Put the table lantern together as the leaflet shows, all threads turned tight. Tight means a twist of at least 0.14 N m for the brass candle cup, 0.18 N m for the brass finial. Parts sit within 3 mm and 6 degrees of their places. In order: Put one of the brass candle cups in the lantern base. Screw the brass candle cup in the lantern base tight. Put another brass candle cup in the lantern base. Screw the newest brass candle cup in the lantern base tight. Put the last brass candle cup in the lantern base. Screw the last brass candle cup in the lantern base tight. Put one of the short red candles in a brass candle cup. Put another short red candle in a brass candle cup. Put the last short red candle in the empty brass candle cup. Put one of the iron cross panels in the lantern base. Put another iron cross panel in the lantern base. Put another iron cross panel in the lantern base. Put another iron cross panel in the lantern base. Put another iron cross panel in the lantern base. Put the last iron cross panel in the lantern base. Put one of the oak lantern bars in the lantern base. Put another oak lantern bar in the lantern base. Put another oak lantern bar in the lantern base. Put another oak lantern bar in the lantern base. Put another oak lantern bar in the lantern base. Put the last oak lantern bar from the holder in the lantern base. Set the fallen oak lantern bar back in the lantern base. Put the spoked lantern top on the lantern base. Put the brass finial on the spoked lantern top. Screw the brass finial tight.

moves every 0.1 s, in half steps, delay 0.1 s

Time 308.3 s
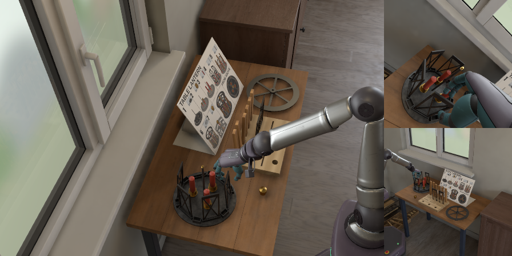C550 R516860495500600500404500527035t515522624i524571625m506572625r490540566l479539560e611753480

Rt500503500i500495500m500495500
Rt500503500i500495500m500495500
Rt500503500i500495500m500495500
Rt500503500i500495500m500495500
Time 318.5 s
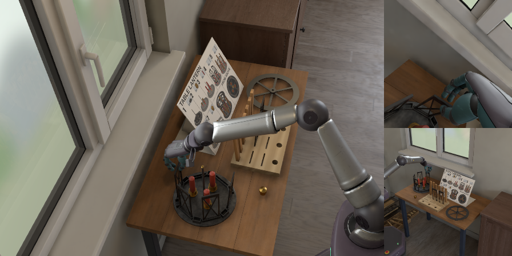C550 R468862509500600500404500527013t515533624i524561626m506561625r490540565l479539559e579780496

R503486499
R502484501
R503482499
R503476499
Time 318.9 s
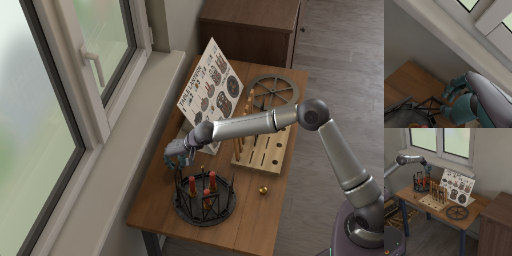C550 R469860509500600500404500527013t515533624i524561626m506561625r490540566l479539560e580779495

R503474499
R501480498
hold
hold
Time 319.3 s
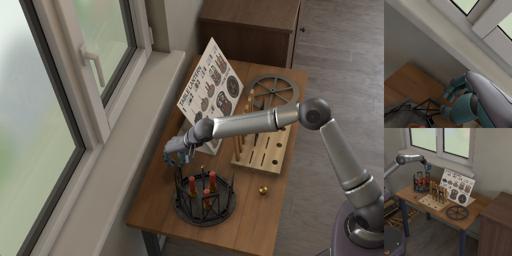C550 R469856509500600500404500527013t515533624i524561626m506561625r490540566l479539560e580778495

hold
R512484507t500496500i500503499m500504500
R525468518
R557452541t500497500i500503500e556478517
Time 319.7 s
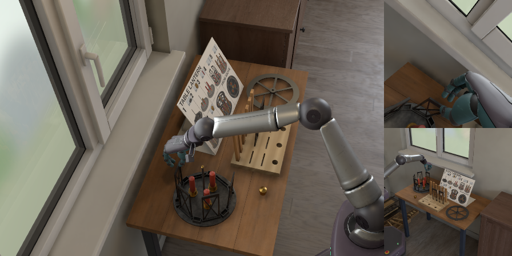C550 R469855509500600500404500527016t515531624i524562625m506563625r490540566l479539560e581778495

R586450561e580474526
R611462579e599476531
R621480587500502500500e605482533
R624494590
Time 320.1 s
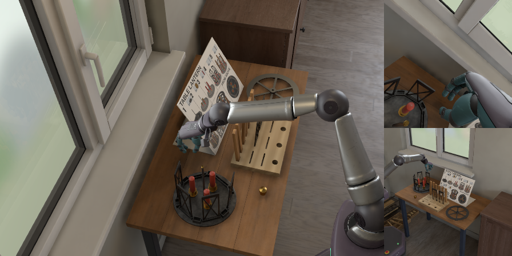C550 R484847520500600500404500527020t515529624i524565625m506565625r490540566l479539560e593773498

R626498591
R626500591
R626498591
R626500591e600520523
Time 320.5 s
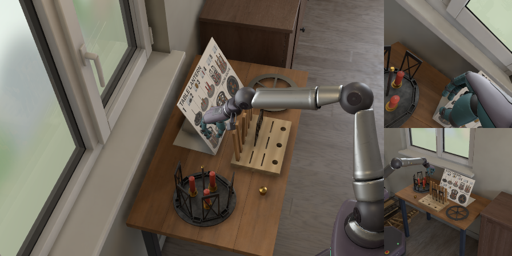C550 R506847536500600500404499528020t515529624i524565625m506565625r490540566l479539560e612772503

R626500591e597524520
R626500591500502500500e594528517
R625504588e589532514
R622526585e581542518
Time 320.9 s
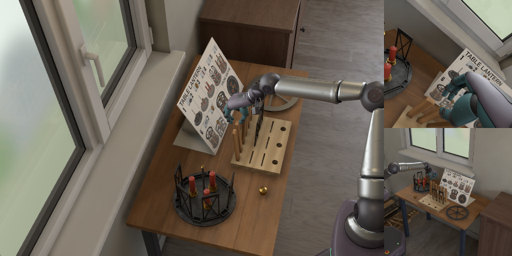C550 R528847553499600500404499529020t515529624i524565625m506565625r490540566l479539560e630775507

R611548579e569550520
R584558560e550546519
R554550538e530536516
R527530514e514520509
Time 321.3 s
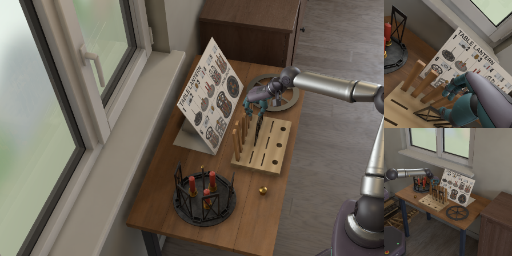C550 R546855566499600500404499529020t515529624i524565625m506565625r490540566l479539560e643783510

R511514504e505508504
Re500502500
hold
hold
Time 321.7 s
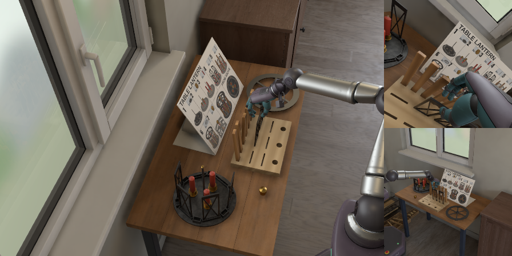C550 R548858567500600500404500529020t515529624i524565625m506565625r490540566l479539560e645786511

hold
hold
R499496497
R500496496
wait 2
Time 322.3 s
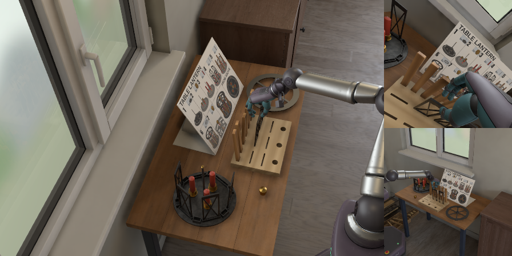C550 R548858567500600500404500529020t515529624i524565625m506565625r490540566l479539560e644785511

hold
R503504497500502500500t500505500i500495500m500496500
R505508498
R506516496t500505500i500494500m500496500
R503520497t500504500i499494500m500496500
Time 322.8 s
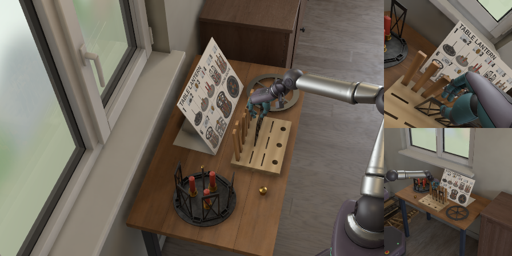C550 R548859567500600500405500530012t515533624i524560626m506561625r490540566l479539560e644785511

R501522496t500504500i499494500m500496500
R501516498t500504500i500494500m500496500
R501510498t500504500i500495499m500496500
Rt500499500i500499499m500496500
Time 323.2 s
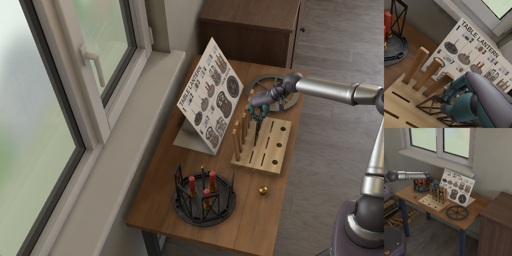C550 R548862567500600500405500530004t515537625i524554626m506556625r490540566l479539560e645787511

Rm500495500
R501498498t500504499i499497500m500500499
R501490498t501511497i499495499m500499498r500501499l500500499
R501478498t501516495i498492497m500496497r500500497l501500497
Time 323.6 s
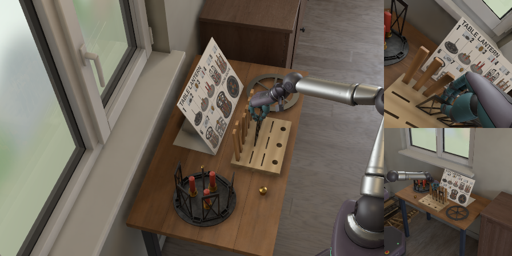C550 R548863567500600500405500530003t515537625i524554626m506554625r490540565l479539560e645787512

R501456498t502516494i498491496m500494497
R501436496t501515495r500500497l501501497e503478486
R500434489500502500500r500500497e502474484
R496446477500506500500l500500498
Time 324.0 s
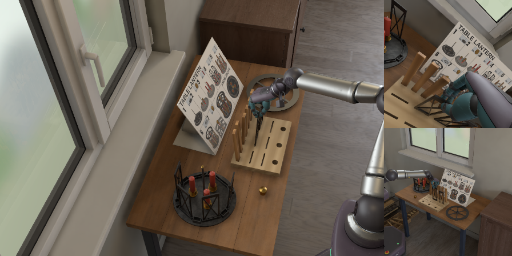C550 R548855567500600500405500530000t515538624i524553626m507554624r490540562l479540556e645784510

R486468441501516498500t502514495r500501497l500500498
R474484405500528500500
R465494373500538500500r500501497l500501498
R456498363500544500500
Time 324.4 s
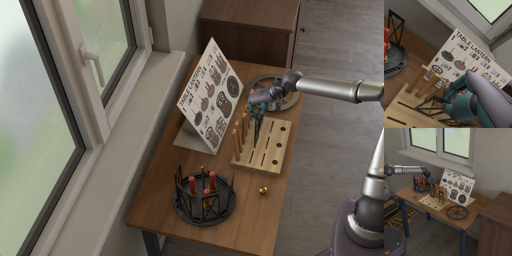C550 R545850556500600500409500541000t515538624i524553626m507554625r490541559l478540554e643774503

R445500370500546500500e389384376
R435500383500548500500r500501499l500501498e376408380
R425498403500546500500e379440401
R418494422500546500500e388466423
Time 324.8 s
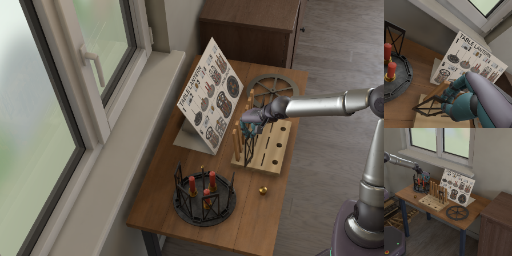C550 R535851534501600500423501564000t515538624i524553626m507554625r490541557l478542552e626754483

R404494444499546502500r500501499
R389494460501546503500
R374496478502548501500
R362498491500548500500
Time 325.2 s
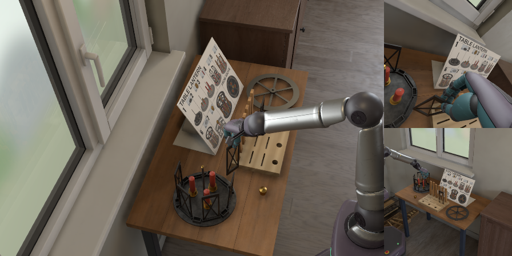C550 R518850524500600500444500583000t515538624i524553626m507554625r490542556l478542551e607750473

R357504505500546500500e373566529
R360512513500542500500e371582530
R392522515502534501500e393576522
R428528509502524501500
